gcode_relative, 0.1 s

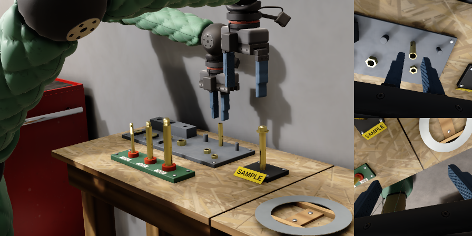R 620 -418 250, 0 0 -100, 0 -100 0, 110. L 760 -63 91, 0 0 -100, 25 -97 0, 28. Camera -20 -1440 506, 41 87 -26, 90 -44 -5

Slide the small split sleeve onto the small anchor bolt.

T1 G91 G1 X-0.1 Y0.0 Z0.0
T2 G91 G1 X1.2 Y0.0 Z-8.6
